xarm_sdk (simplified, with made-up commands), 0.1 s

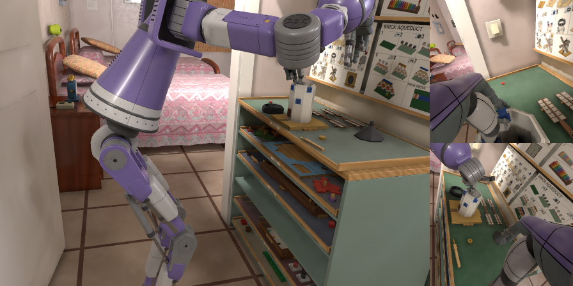R 530 -250 1130, 0 0 -100, 71 71 0, 96, tips 15 -10 124, 23 105 125, 7 105 126, -10 40 66. L 618 173 975, 36 14 -92, 4 -99 -13, 5, tips 15 -33 124, 15 -63 126, 6 -44 67, -10 -41 60. Base. Camera -155 -1138 1235, 28 89 -35, 96 -28 5
right.set_servo_cartesian([529.7, -250.2, 1129.6, 180.0, 0.2, 135.2])
right.set_gripper_position(850)
right.move_thumb(14.6, -10.3, 123.6)
right.move_index(23.5, 104.5, 124.7)
right.move_middle(6.8, 104.9, 125.6)
right.move_ring(-9.8, 40.3, 66.3)
left.set_servo_cartesian([618.3, 173.3, 975.1, -171.8, -21.5, -0.7])
left.set_gripper_position(46)
left.move_thumb(14.9, -33.4, 124.0)
left.move_index(15.4, -63.0, 125.8)
left.move_middle(6.3, -44.3, 67.4)
left.move_ring(-10.1, -41.1, 59.7)
base.move(0.0, 0.0, 0.0)

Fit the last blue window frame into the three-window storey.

right.set_servo_cartesian([529.6, -250.3, 1129.9, 180.0, 0.2, 135.2])
right.move_thumb(14.6, -9.9, 123.9)
right.move_middle(6.7, 104.5, 125.7)
left.set_servo_cartesian([617.9, 176.7, 994.3, -171.7, -21.0, -2.7])
left.set_gripper_position(86)
left.move_thumb(14.9, -29.0, 124.0)
left.move_index(14.4, -67.0, 125.8)
left.move_middle(6.3, -44.3, 68.4)
left.move_ring(-10.1, -41.1, 60.7)
